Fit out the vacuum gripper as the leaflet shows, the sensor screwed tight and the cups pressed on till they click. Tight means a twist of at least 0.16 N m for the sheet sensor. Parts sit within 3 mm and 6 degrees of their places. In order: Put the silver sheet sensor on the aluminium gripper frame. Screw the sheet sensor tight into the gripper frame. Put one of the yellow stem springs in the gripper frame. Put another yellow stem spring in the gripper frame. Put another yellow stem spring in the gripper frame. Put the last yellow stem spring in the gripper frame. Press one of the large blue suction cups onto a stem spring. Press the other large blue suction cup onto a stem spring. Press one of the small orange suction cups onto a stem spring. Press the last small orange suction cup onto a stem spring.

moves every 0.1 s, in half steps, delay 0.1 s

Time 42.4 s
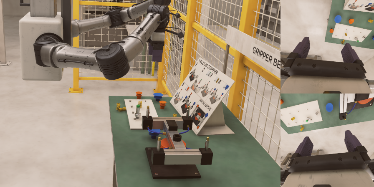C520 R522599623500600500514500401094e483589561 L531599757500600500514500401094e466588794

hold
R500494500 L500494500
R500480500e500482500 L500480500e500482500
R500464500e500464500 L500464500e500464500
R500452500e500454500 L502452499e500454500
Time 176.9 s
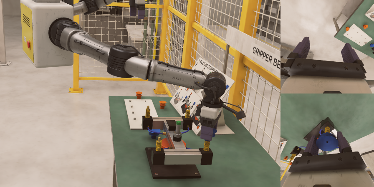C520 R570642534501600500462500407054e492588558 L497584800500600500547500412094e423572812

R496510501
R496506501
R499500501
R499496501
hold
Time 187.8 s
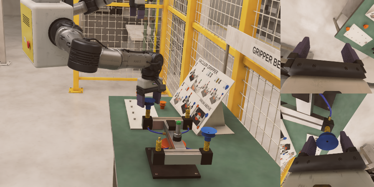C520 R518642598501600500421501439069e461580540 L497584800500600500547500412094e423572812

R501492501
R501462504
R502436514500496500485
R507446537500490500500
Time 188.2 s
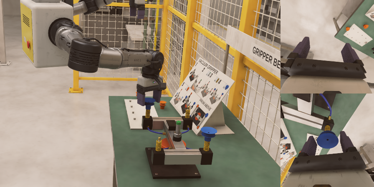C520 R518636598501600500421500438069e461580540 L497584800500600500547500412094e423572812

R514470566500482500500
R518492589501476501500
R520508600501474501500
R519524601500472500500
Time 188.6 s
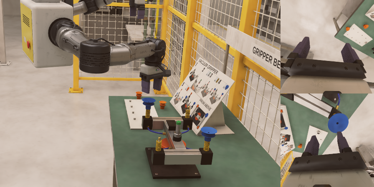C520 R521631613500600500431500428054e477583547 L497584800500600500547500412094e423572812

R518536600500472500500
R518540597500474500500
R518540597500474500500e579522569
R518542597500474500500
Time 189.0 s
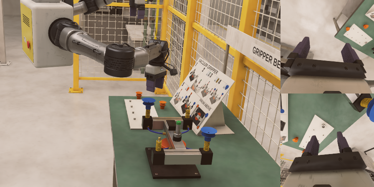C520 R526638634500600500447500415054e495588561 L497584800500600500547500412094e423572812

R521540597501474499500
R518542597501474499500
R516542596500474500500
R518542597500474500500
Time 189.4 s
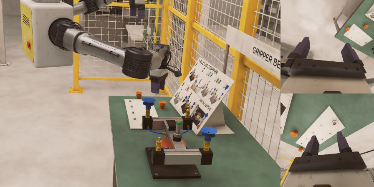C520 R530647655500600500464500407054e509595579 L497584800500600500547500412094e423572812

R519540596501474499500
R519540596501474499500
R518540597501472499500e532520592
R518542597500472500500
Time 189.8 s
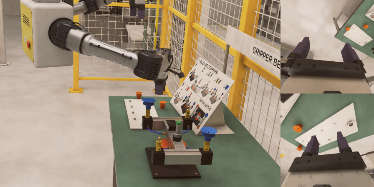C520 R534656676500600500483500401054e518601599 L497584800500600500547500412094e423572812

R519540596500474500500
R519540596501474499500
R517542593501474499500
R516546580500478500500
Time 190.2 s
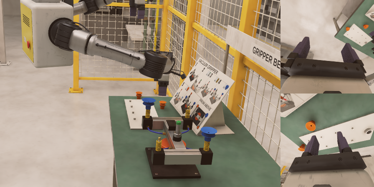C520 R538666699500600500506500400054e521606621 L497584800500600500547500412094e423572812

R514544563501484499500
R508526533501492499500
R502508509
hold
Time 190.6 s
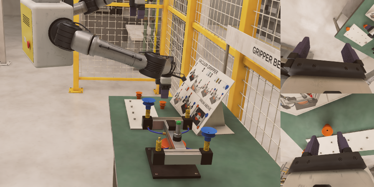C520 R540672708500600500513500401054e520609630 L496584800500600500547500412094e423572812

hold
R501522499
R501546499
R499552499e494518508
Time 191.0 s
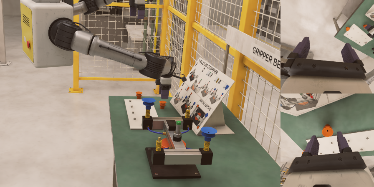C520 R540675708500600501513500401054e520612631 L497584800500600500547500412094e423572812

R500544500
R501536499
R500528500
R500516500
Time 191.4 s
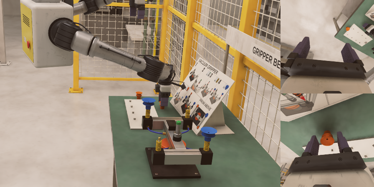C520 R540684708500600500513500401054e519615632 L497584800500600500547500412094e423572812

hold
R500500500
R500498500500498500460
R500500500500498500460
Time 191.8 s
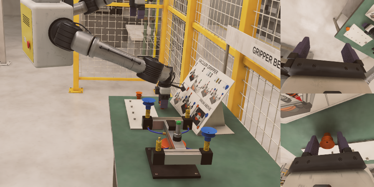C520 R540686708500600500514500401054e518615633 L497584800500600500547500412094e423572812

R500500500500500500460
hold
hold
R500500500500500500460
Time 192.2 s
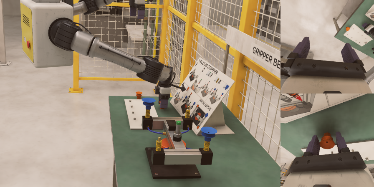C520 R540686708500600500514500401037e518615633 L497584800500600500547500412094e423572812

R500500500500500500461
hold
R499494499
R499466493
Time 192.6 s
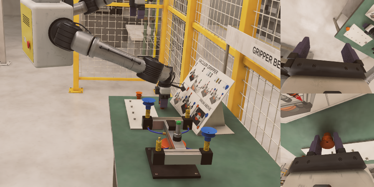C520 R540685708500600500514500401036e518615632 L497584800500600500547500412094e423572812

R499438484
R501436456
R498446429
R493456409e501466405
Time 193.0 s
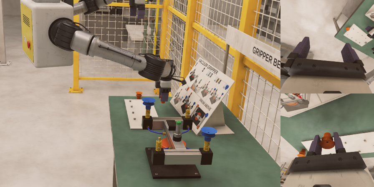C520 R540672697501600501514501401036e520609621 L497584800500600500547500412094e423572812

R494458403e495464402
R495458402
R494458401
R494458401
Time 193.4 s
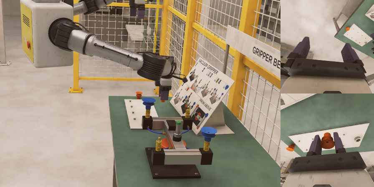C520 R538664678501600501514501401036e518602600 L497584800500600500547500412094e423573812

R494458401
R495458402
R495458402
R494458403
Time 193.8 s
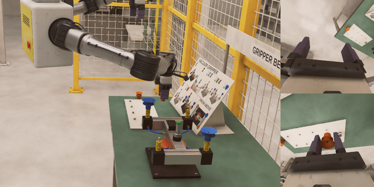C520 R537655657501600501514501401036e510596580 L497584800500600500547500412094e423573812

R494458403
R494458403
R495458402
R495458402
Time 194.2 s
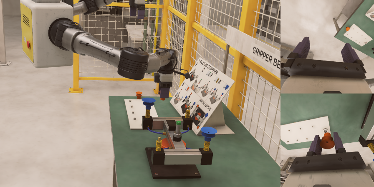C520 R535644633500600501514501401036e497590564 L497584800500600500547500412094e423573812

R492458402
R494458403
R495458402
R495458402
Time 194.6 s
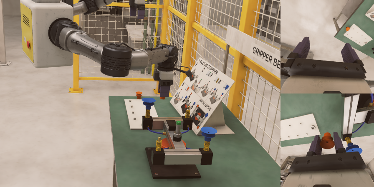C520 R534635612500600501514501401036e483585551 L497584800500600500547500412094e423573812

R494462401
R494470401e433486461
R494482398e435494467
R494494395
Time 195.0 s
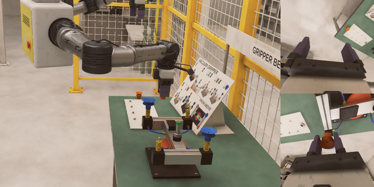C520 R532629590500600501514501401036e468582543 L497584800500600500547500412094e423573812

R493502393
R493504393
R493504393
R494504395e453498486
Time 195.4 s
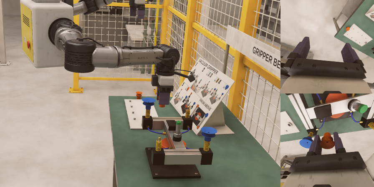C520 R531630570500600501514501401036e455579539 L497584800500600500547500412094e423573812

R495504394e461502490
R495504394
R493504393
R493504393
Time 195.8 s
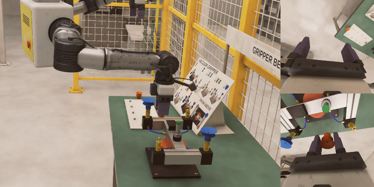C520 R529631544500600501514501401036e448579537 L497584800500600500547500412094e423572812

R494506398
R494518416
R497528440
R499522469
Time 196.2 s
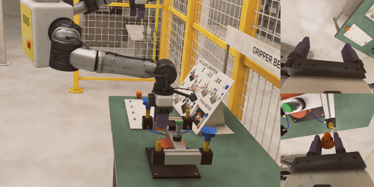C520 R528635529500600501514501401036e447579537 L497584800500600500547500412094e423572812

hold
hold
hold
R500502500
R501506501
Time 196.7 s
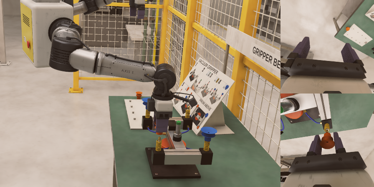C520 R528636528500600500514500401036e447579537 L497584800500600500547500412094e423572812

R501510501
R500510500
R500510500e497508500
R500510500
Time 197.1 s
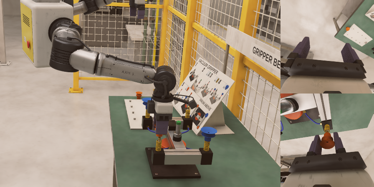C520 R528638528500600500514500401036e447580537 L497584800500600500547500412094e423573812

R500510500
R500510500
R500510500
R499512501
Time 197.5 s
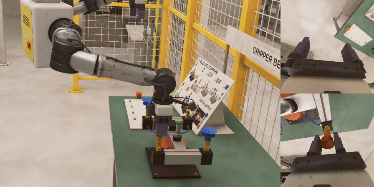C520 R528640528500600500514500401036e447580537 L497584800500600500547500412094e423573812

R497514500
R499512501
R496512501
R496512501
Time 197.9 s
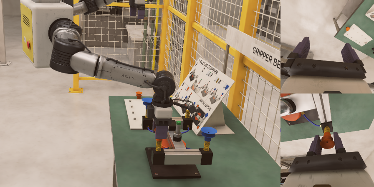C520 R528642528500600500514500401036e448580537 L497584800500600500547500412094e423573812

R494514503
hold
R493510501
R496506501
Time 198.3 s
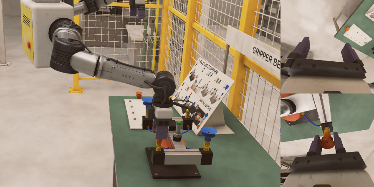C520 R528642528501600500514500401036e448580537 L497584800500600500547500412094e423573812

R496502501
R497498500
hold
hold
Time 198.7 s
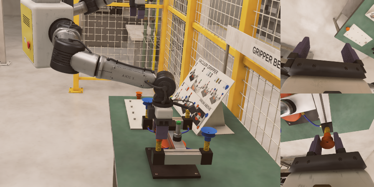C520 R528642528500600500514500401036e448580537 L497584800500600500547500412094e423573812

R499500499
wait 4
R500500500
hold
hold
hold
R499500499500500500515
hold
hold
hold
R500500500
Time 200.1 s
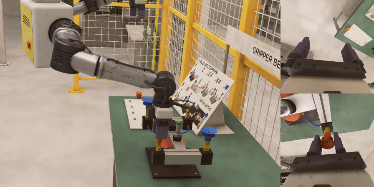C520 R528642528500600500514500401038e448580537 L497584800500600500547500412094e424573812

hold
hold
hold
R499490501
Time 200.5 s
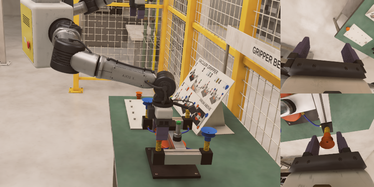C520 R528642528500600500514500401051e448580537 L497584800500600500547500412094e423573812

R497458506
R496434517500500500503
R495446545
R494472573
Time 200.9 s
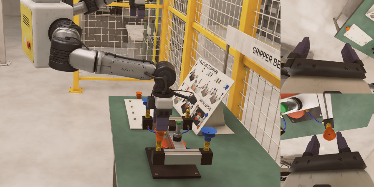C520 R527632533500600500514500401054e446578536 L497584800500600500547500412094e424573812

R491490594e493504498
R490496606
R489500610
R489502610
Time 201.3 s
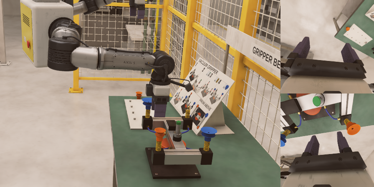C520 R525630557501600500514500401054e445578536 L497584800500600500547500412094e423572812

R489500610
R490500611
R489502610e536512507
R489502610
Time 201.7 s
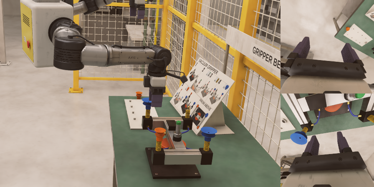C520 R523630578501600500514500401054e452579538 L497584800500600500547500412094e423572812

R489500610
R489500610
R490500609
R490502609
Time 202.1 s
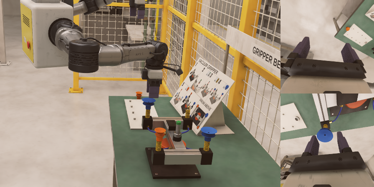C520 R521630601501600500514500401054e465581542 L497584800500600500547500412094e424573812

R489510607
R489516607
R489524607
R489530604
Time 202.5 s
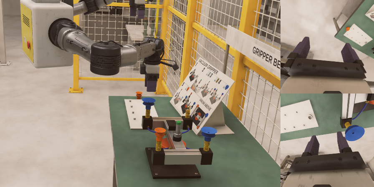C520 R519634627500600500514500401054e482585551 L497584800500600500547500412094e424573812

R489534604
R491532603e581524575
R489532604e578518580
R491532603e572520586
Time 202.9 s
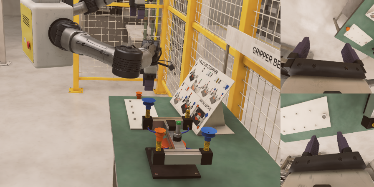C520 R517641647500600500514500401054e500590567 L497584800500600500547500412094e424573812

R491532603e565532590
R489532604e559532595
R489532604
R489532604
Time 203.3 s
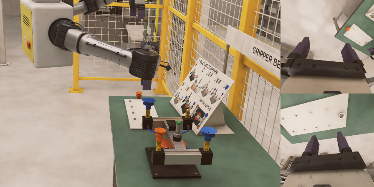C520 R515648669500600500514500401054e513596587 L497584800500600500547500412094e424573812

R488532603
R488532603
R491532603
R491532603e516522604
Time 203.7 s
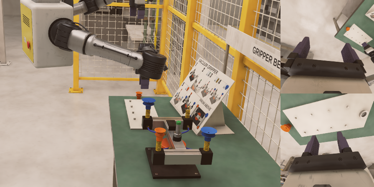C520 R512655691500600500514500401054e520603610 L497584800500600500547500412094e424573812

R491532603e509520605
R491532603e502520603
R489534604
R489532604
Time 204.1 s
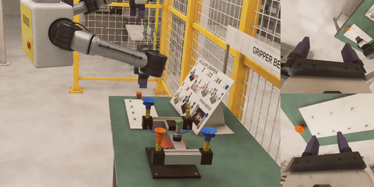C520 R510662714500600500514500401054e521608633 L497584800500600500547500412094e424573812

R491532603
R489534599
R491538586
R494536565
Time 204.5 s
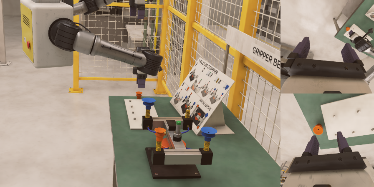C520 R508669735500600500514500401054e516613654 L497584800500600500547500412094e424573812

R498522534
hold
hold
hold
